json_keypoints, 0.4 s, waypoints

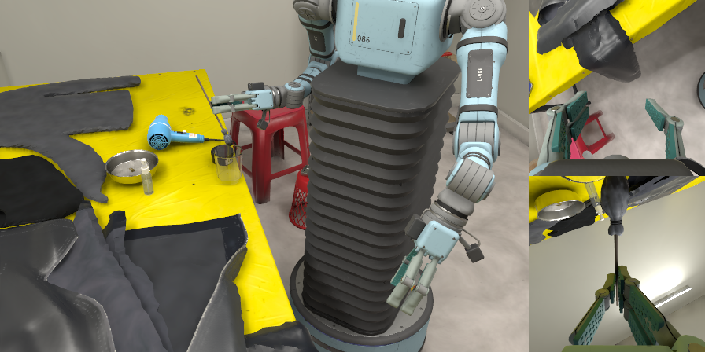R 298 -355 220, 85 -52 8, 47 81 34, 4. L 585 257 110, 46 -25 -85, -87 -32 -38, 90. Camera 1240 391 758, -71 -45 -54, -53 85 -1
{"right": {"points": [195.9, -291.9, 210.4, 292.1, -364.3, 216.1, 303.2, -345.1, 224.2]}, "left": {"points": [529.9, 287.0, 212.4, 537.0, 239.9, 89.3, 632.8, 275.0, 130.6]}}

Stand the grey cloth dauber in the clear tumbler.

{"right": {"points": [195.9, -291.7, 162.4, 293.0, -362.6, 168.7, 302.4, -346.4, 175.5]}, "left": {"points": [529.9, 287.0, 212.4, 537.0, 240.0, 89.2, 632.8, 275.1, 130.6]}}
